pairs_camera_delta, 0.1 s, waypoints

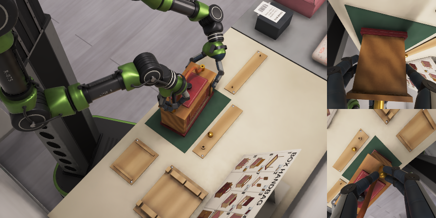R 34 -14 1251, 4 50 86, -99 16 -5, 9, tips 0 -13 144, 12 12 146, -12 14 147. L 146 -120 1415, -41 89 18, 84 45 -30, 95, tips 0 57 145, 12 -56 147, -12 -55 147. Base. Camera 2039, -4 -50 -86

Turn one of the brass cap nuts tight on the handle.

R: position x=-1 y=+0 z=+0 rotation rx=+1.2 ry=+15.8 rz=+27.7 grip=-9 thumb thumb_x=+0 thumb_y=+13 thumb_z=-5 index index_x=+0 index_y=-10 index_z=-4 middle middle_x=+0 middle_y=-13 middle_z=-5 | L: position x=+0 y=+0 z=+0 rotation rx=+0.3 ry=-0.4 rz=-0.2 grip=-15 thumb thumb_x=+0 thumb_y=-3 thumb_z=+1 index index_x=+0 index_y=+3 index_z=+0 middle middle_x=+0 middle_y=+5 middle_z=+1
